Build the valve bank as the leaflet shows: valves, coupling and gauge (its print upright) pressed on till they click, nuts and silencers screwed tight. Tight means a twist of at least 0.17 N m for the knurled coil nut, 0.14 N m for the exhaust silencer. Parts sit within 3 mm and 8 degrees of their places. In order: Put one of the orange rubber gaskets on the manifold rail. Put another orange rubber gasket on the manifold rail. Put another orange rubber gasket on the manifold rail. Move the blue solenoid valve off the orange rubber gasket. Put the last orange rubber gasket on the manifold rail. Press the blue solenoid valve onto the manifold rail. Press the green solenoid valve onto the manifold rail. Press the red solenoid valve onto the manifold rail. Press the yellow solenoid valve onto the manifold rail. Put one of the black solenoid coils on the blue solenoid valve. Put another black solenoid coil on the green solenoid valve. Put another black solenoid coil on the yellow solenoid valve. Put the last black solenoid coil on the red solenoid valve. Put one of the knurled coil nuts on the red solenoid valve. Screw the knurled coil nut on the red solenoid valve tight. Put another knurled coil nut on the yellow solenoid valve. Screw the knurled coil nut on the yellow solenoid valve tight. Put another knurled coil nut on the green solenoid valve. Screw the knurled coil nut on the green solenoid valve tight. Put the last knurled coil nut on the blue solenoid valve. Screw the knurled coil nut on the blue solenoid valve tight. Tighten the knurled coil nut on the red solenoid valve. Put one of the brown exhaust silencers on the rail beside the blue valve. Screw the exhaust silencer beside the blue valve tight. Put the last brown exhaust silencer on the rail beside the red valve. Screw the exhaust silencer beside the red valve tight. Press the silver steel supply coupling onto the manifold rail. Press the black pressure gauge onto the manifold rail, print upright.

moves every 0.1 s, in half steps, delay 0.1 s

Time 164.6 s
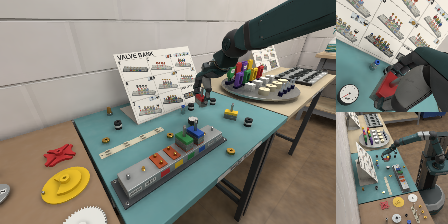C528 R524559390495600499468500595047t516514625i521576625m504576625e570484284

B538501502
B520500499
hold
hold
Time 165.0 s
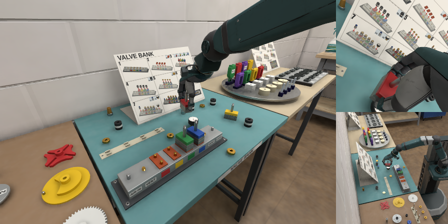C528 R513559382495600499467500595047t516514625i521576625m504576625e561484278

hold
hold
hold
Rt500515498i500491499m500495499
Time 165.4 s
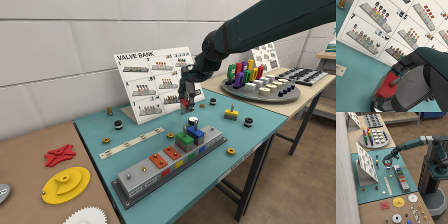C528 R513559382495600499468500595047t516514625i521576625m504576625e562484278

hold
hold
R487492478500496500500
R472488455500492500500
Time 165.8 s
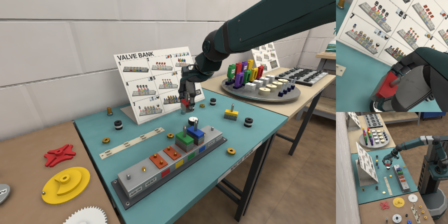C528 R513559383495600499468500595047t516514625i521576626m504576626e562484278

R457488433500488500500
R451496422500484500500
R446500415500482500500
R445502411500482500500
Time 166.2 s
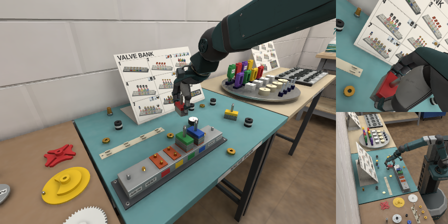C528 R506558371495600499460499592047t516514625i521576626m504576626e562481271

R448502409498482500500
R454504405498482500500
R459504402498482500500
R463508401498482500500
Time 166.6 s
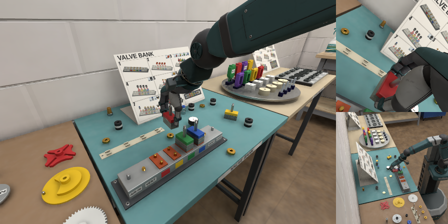C528 R497558353496600498449499586047t516514625i521576626m504576626e564478261

R466510405498482500500
R470514414498484500500
R476516435498488500500
R484516461498492500500
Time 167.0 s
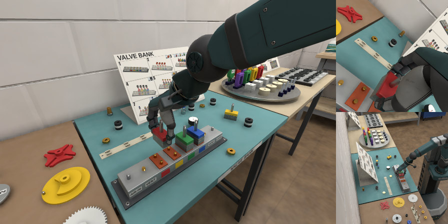C528 R490561333496600497438499579047t516514625i521576626m504576626e568476252

R490512480
R494508491500498500500
R497506496
hold
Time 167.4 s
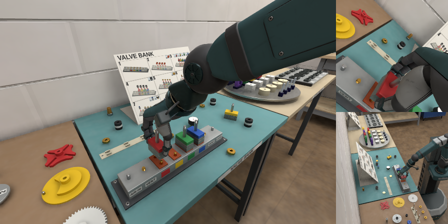C528 R488563329496600497436500577047t516514625i521576626m504576626e568476252

hold
hold
R500506500
R500512500
R500516500
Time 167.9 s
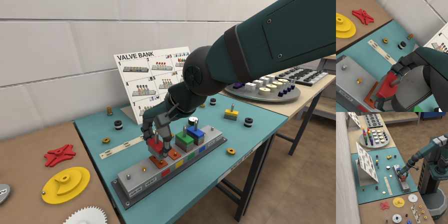C528 R488565329496600497436500577047t516514625i521576626m504576626e567476252

R500512500
R500510500
R500510500
R500508500
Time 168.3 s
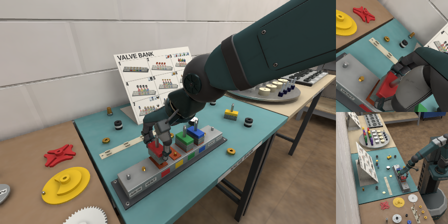C528 R488567329496600497436500577047t516514625i521576626m504576626e567476253

R500506500
hold
R500504500
hold
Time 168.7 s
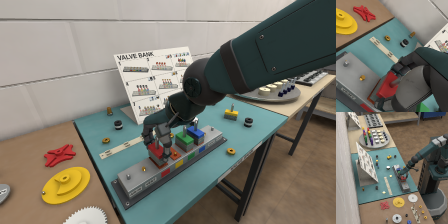C528 R488568329496600497436500577047t516514625i521576626m504576626e566477253

hold
Rt501524495i500486497m500492498
Rt502536490i500478494m500488496
R500510500t502538489i499476493m500487496
R500516500t503538488i499475493m500486496
R500520500
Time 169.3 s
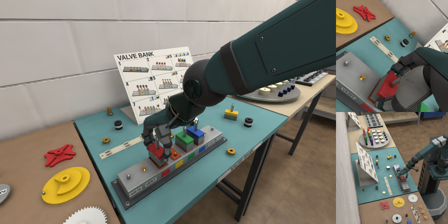C528 R488569329496600497436499577046t516515624i521575625m504575625e566477254

R500522500t503538489
R500524498
R500528498
R500524500
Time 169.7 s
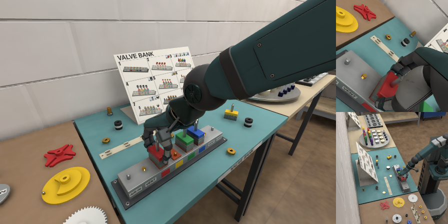C528 R488571329495600497436499577045t515514624i522575625m504575625e565477254

hold
R500510500
R500502498
R500496498
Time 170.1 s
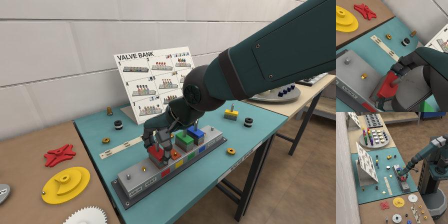C528 R488571329496600497436500577045t515514624i522575625m504575625e565477254

R500490500
R500488500
hold
hold
hold
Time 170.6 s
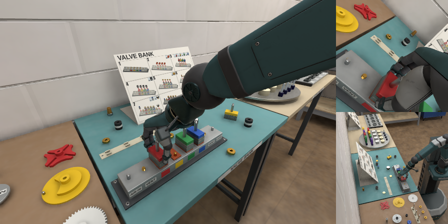C528 R488570329496600497436500577046t515514624i522575625m504575625e566477254

R500496500t501520497i499487498m500493499
R500502500t500501500i500500501m500499500
Rt500498500i500502500m500502500
Rt500497500i500504500m500504500
R502500498t500492499i500510499m500511499
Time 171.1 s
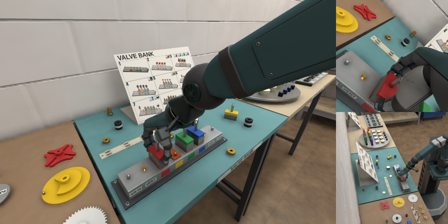C528 R488570329496600497436500577050t515511624i521577626m503577626e566477254

R502496498m500509500
R500480500t500497500i500505500m501505500
R499462504t500502500
R497444513t500503501
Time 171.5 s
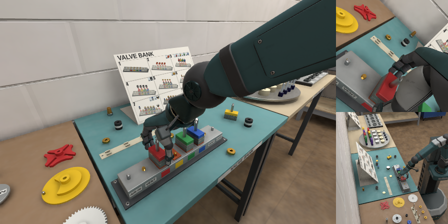C528 R488568329496600497436500577066t515505624i521586625m504586625e566477253

R493436524500502500500
R488434539500504500500
R485440548500506500500
R485452548
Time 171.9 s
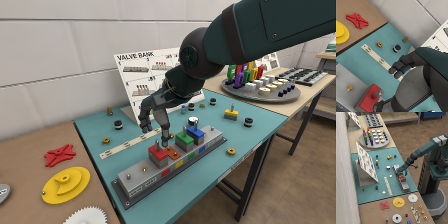C528 R486554335496600497437500578063t515508625i521585626m504586625e566477254

R488464539500504500500
R493480524
hold
hold
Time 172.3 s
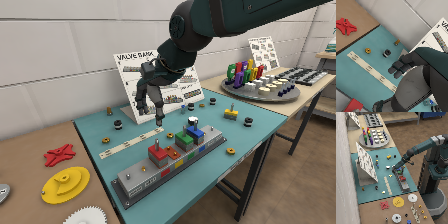C528 R484548341496600497439500579063t515508625i521585626m504586625e564477257

hold
B498500500
B491500500
B481500500
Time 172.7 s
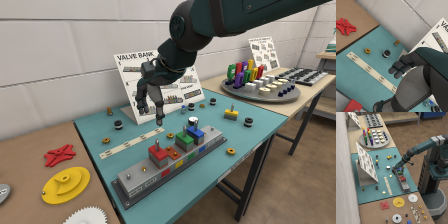C528 R484548342496600497439500579063t515508625i521585626m504586625e564477257

B470500500
B460500499
B451500499
B444500499
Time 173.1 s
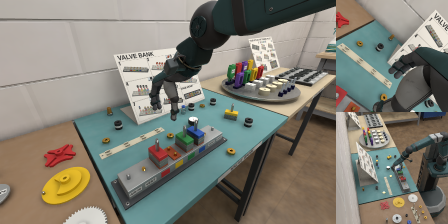C528 R495548349496600497439500579063t515508625i521585626m504586625e573477263

B438500499
B433500499
B430500499
B428500499
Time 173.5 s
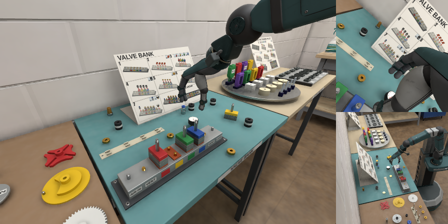C528 R521548365496600497439500580063t515508625i521585626m504586625e600477280

B427500499
B428500499
B432500499
B438500499
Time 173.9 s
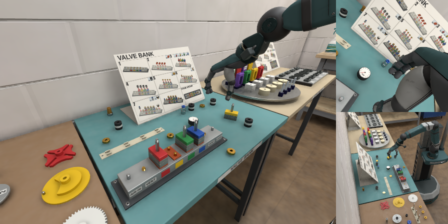C528 R546548381496600497440500580063t515508625i521585626m504586625e625477296

B444500499
B451500499
B460500499
B469500500
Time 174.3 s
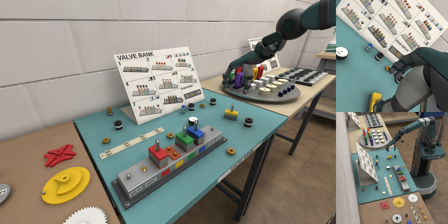C528 R563548392496600497440500580063t515508625i521585626m504586625e642477307

B479500500
hold
hold
hold
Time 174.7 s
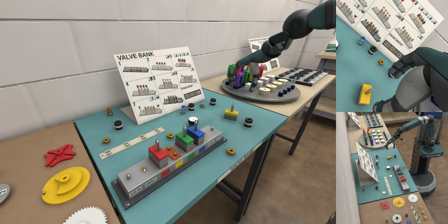C528 R568548395496600497440500580063t515508625i521585626m504586625e647477310

hold
hold
hold
R498508498504492497500
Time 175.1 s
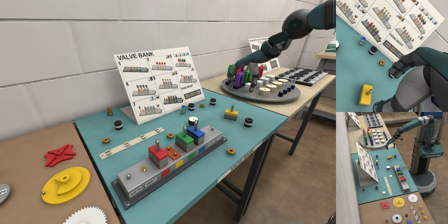C528 R567548395496600497440500580063t515508625i521585626m504586625e647477310

R496518501509484492500
R492528500512476489500
R490532500516472487500
R491534498516470487500
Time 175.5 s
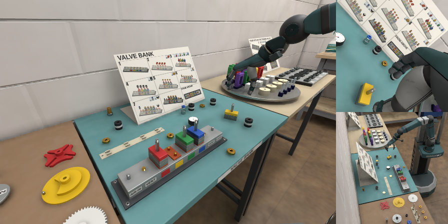C528 R566553395503600505428498570063t515508625i521585626m504586625e645478311

R491532498516470487500
R491534498516472487500
R492534500514474489500
R494528499511480492500
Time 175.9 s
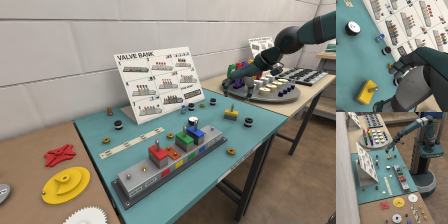C528 R565559396509598516417499556063t515508625i521585626m504586625e644478313

R496520499507486494500
R498514498504492497500
R498510498
hold
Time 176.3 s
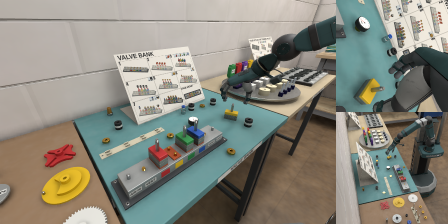C528 R565563396512597521412500548063t515508625i521585626m504586625e642479314

R500502500500500500500
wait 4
R500498500
R502498502
hold
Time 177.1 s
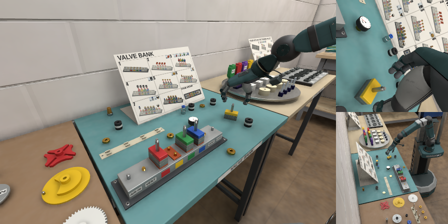C528 R565563396512597521412500548063t515508625i521585626m504586625e642479314

hold
hold
R495520503
R491542508
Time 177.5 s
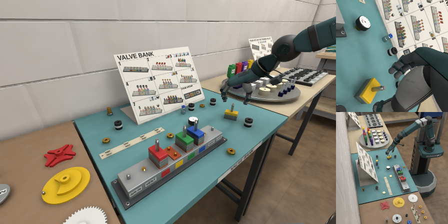C528 R565564396512597521412500548063t515508625i521585626m504586625e642479314

R492560510
R500564508
R503554505
R503538504
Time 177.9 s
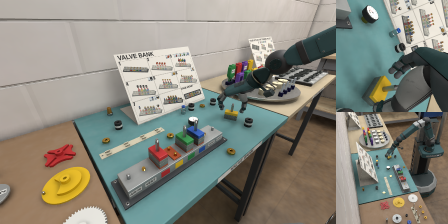C528 R564576398512597521413500549063t515508625i521585626m504586625e638481318

R502518502
R502506500500500500500
R500500500
hold
Rt500504500i500496500m500495500
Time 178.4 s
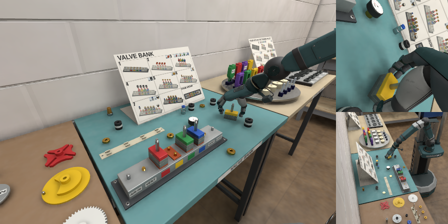C528 R564579398512597521413500549063t515508625i521585626m504586625e636482320

hold
Ri500496500m500495500
Rt500503500i500495500m500495500
Rt500504500i500495500m500495500
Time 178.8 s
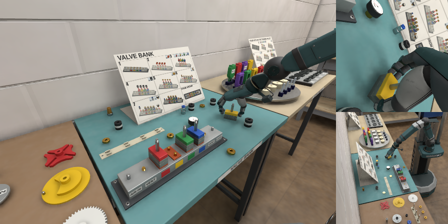C528 R564579398512597521413500549053t515512625i521580626m504579626e636482320

Ri500495500m500495500
Rt500499500i500494500m500499500
Rt500502500i500498500
R500500500500502502500t500505499m500499499
R500500502493512506500t500507499i500498499m500498499
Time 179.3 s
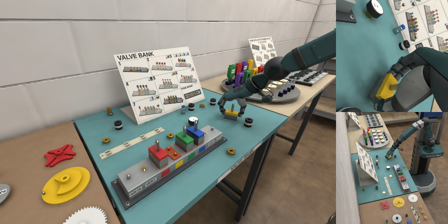C528 R564579398512597521413500549050t515511625i521576626m504577626e636482320

R501500504486522509500
R501500506482528512500t500504500
R503500504482530514500
R503502504482530514500t501504500
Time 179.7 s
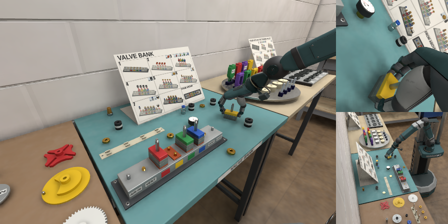C528 R564579398508599511421499562049t515513624i521577625m504577625e636482321

R503502504485530515500
R503502504485530515500
R505502503487528515500
R502506502492518510500
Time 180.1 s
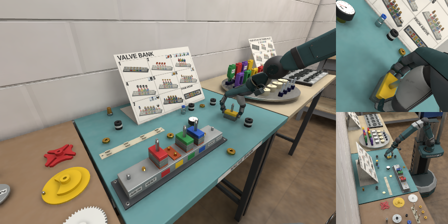C528 R564579398498600499436500577049t515513624i521576625m504577625e637482322

R502508502
R500510500
R500510500
hold
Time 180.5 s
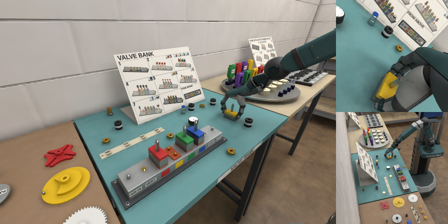C528 R564580399495600497441500581049t515513624i522576625m504577625e636483322

hold
hold
R500502500t501509499i499496500m500497500
R500500500t501514498i499493499m500495499
Rt501515498i499492499
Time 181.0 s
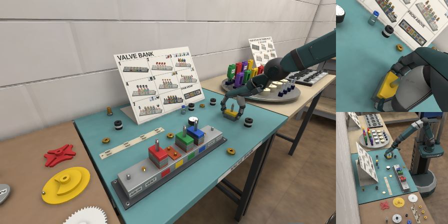C528 R564580399495600497441500581048t515514624i521576625m504577625e636483322

Ri500491499m500494499
R500500500
hold
R500496500
R500488500
R500474500
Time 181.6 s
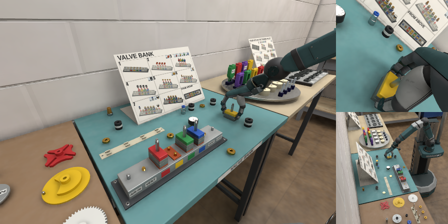C528 R564580399495600497441500580047t516514624i521576625m504576625e637482322

R500458500
R500440500
R500426500
R502420498
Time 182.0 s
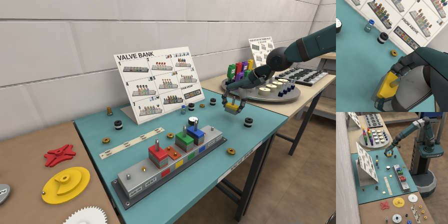C528 R564571399495600497441500580047t516514624i521576625m504576625e639481319

R500420500
R500432500
R500448500
R500472500
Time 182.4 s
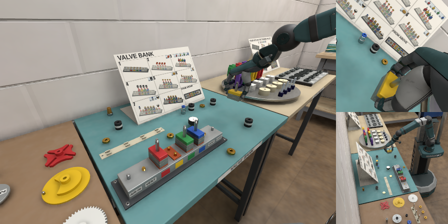C528 R564556398495600497441500580047t516514624i521576625m504576625e642479315

R500488500
hold
hold
B502500500
B509500500
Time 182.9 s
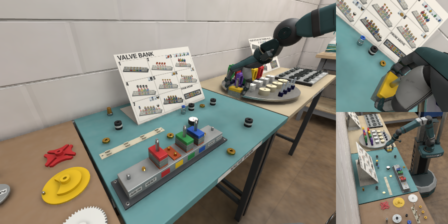C528 R564553399495600497441500580047t516514624i521576625m504576625e643479314

B520500500
B531500500
B541500500
B549500500
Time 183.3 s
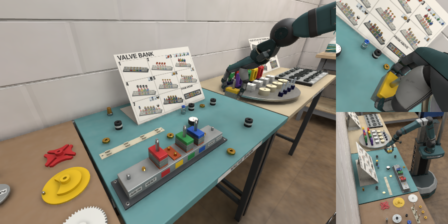C528 R557553394495600497441500581047t516514624i521576625m504576625e633479308

B557500500
B563500500
Rt499514499 B568500500
B571500500
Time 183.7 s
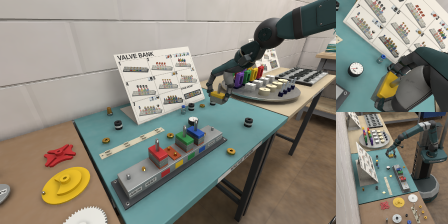C528 R540553383495600497441500581047t516514624i521576625m504576625e618479299

B572500500
B572500499
B569500499
B566500500
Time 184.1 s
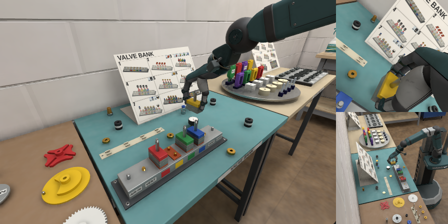C528 R512553365495600497441500581047t514514625i521575625m504576625e587479279

B560500500
Rt502515498 B553500500
B544500500
B536500500
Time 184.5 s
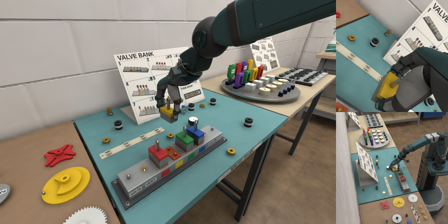C528 R494553354495600497441500581047t514514625i521575625m504576625e572479270

B526500500
B514500500
hold
hold
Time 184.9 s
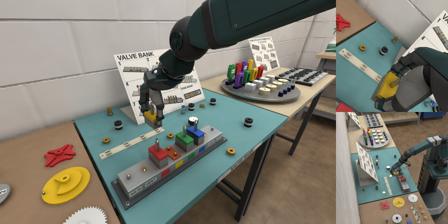C528 R484553348495600497441500581047t515514625i521576625m504576625e563479264

hold
hold
hold
hold
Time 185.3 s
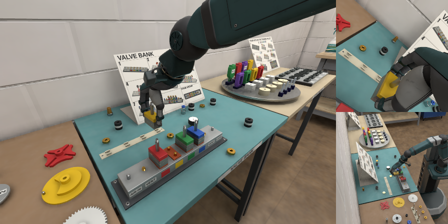C528 R484553348495600497441500581047t515514625i521576625m504576625e563479264

R519504484
R538512466500502500500
R553526452
R557540449500502500500
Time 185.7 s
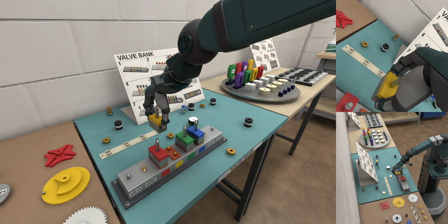C528 R491556342495600497441499581047t515514625i521576625m504576625e568477258

R545542460
R530530475
R514520489
R507512496
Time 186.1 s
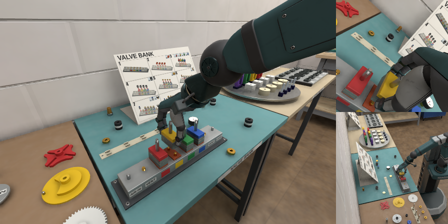C528 R497562336495600498442499581047t515514625i521576625m504576625e571476254

hold
hold
R500500500
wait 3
R500506498
